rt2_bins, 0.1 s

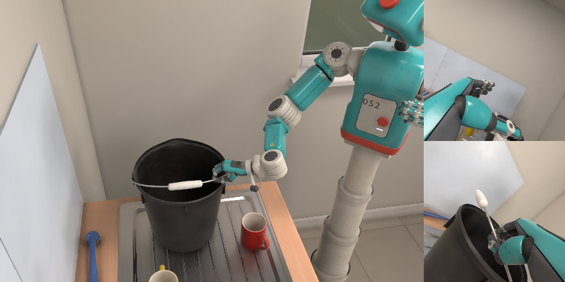R 440 -282 1186, 31 -44 -84, 23 -82 52, 0, tips 11 35 75, 12 40 81, 3 38 80, -8 44 80, -18 45 72. L 324 93 1527, -18 -98 -4, -96 19 -19, 63, tips 10 8 81, 14 -69 82, 3 -70 83, -8 -70 80, -19 -69 68. Camera 1089 144 1938, -65 -45 -62, -58 82 1

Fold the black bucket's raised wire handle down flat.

0 129 129 126 125 130 129 180 128 128 128 128 128 128 128 128 128 128 128 128 128 128 128 128 128 128 128 128 128 0 128 128 128 128 128 128 128 128 128 128 128 128 128 128 128
